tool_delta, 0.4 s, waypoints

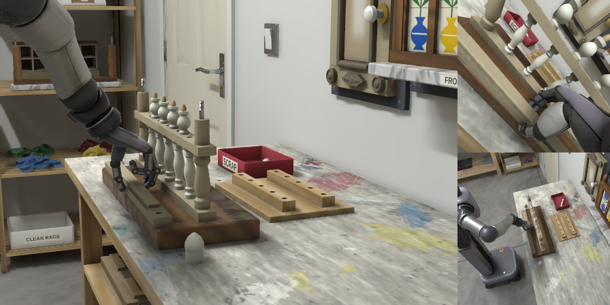R -173 313 1261, 0 100 0, 95 0 32, 28, tips 13 18 104, 20 59 105, 5 58 106, -8 34 55. Base. Camera 364, 0 20 98, 100 0 0

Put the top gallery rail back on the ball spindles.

R500500500500500500483t501516496i499491498m500491497r500500498 B500500500
